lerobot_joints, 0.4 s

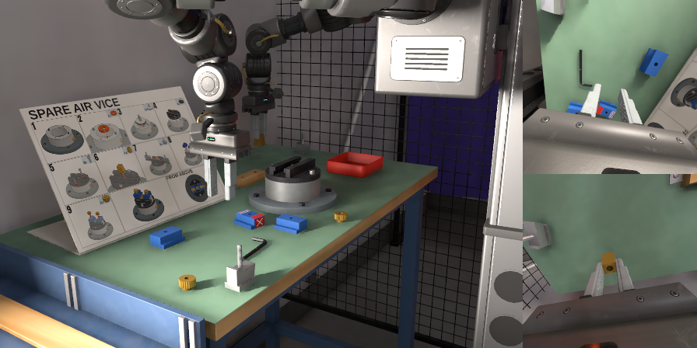R joints 87 25 -113 52 -68 12 127, 645 -341 82, 0 0 -100, 11 99 0, 22. L joints 95 40 -119 127 -67 -13 -102, 396 269 107, 0 0 -100, 99 -10 0, 32. Torso joints 841. Base. Camera -156 1120 427, 46 -84 -27, -88 -47 -2
{"right_j1.pos": 86.8, "right_j2.pos": 24.8, "right_j3.pos": -113.4, "right_j4.pos": 52.2, "right_j5.pos": -68.0, "right_j6.pos": 12.2, "right_j7.pos": 126.8, "right_grip.pos": 20, "left_j1.pos": 94.8, "left_j2.pos": 39.9, "left_j3.pos": -118.9, "left_j4.pos": 127.4, "left_j5.pos": -67.0, "left_j6.pos": -12.7, "left_j7.pos": -101.7, "left_grip.pos": 30, "t1.pos": 841.2, "forward.pos": 0.0, "left.pos": 0.0, "turn_left.pos": 0.0}

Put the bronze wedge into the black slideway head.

{"right_j1.pos": 92.0, "right_j2.pos": 29.2, "right_j3.pos": -109.6, "right_j4.pos": 76.7, "right_j5.pos": -72.0, "right_j6.pos": 6.0, "right_j7.pos": 125.2, "right_grip.pos": 0, "left_j1.pos": 94.8, "left_j2.pos": 39.8, "left_j3.pos": -118.9, "left_j4.pos": 127.5, "left_j5.pos": -67.0, "left_j6.pos": -12.7, "left_j7.pos": -101.6, "left_grip.pos": 30, "t1.pos": 841.2, "forward.pos": -0.1, "left.pos": 0.0, "turn_left.pos": 0.0}
